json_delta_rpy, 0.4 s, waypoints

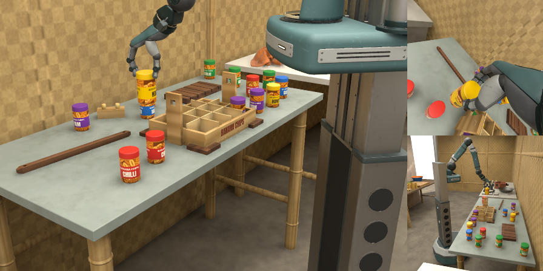R 441 -241 258, 0 0 -100, 82 -57 0, 47, tips 15 15 124, 21 77 125, 4 77 125. Base. Camera 439 1033 572, -12 -92 -37, -99 13 -1

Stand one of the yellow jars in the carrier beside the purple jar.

{"arm": {"position": {"x": -137.9, "y": -93.4, "z": 21.9}, "rotation": {"roll": -0.2, "pitch": 0.3, "yaw": -21.5}, "grip": 0.33, "thumb": {"thumb_x": 0.9, "thumb_y": 11.7, "thumb_z": -1.9}, "index": {"index_x": 0.0, "index_y": -7.5, "index_z": -1.0}, "middle": {"middle_x": 0.0, "middle_y": -5.0, "middle_z": -1.0}}, "base": {"forward": 0.1, "left": 0.0, "turn_left": 0.0}}
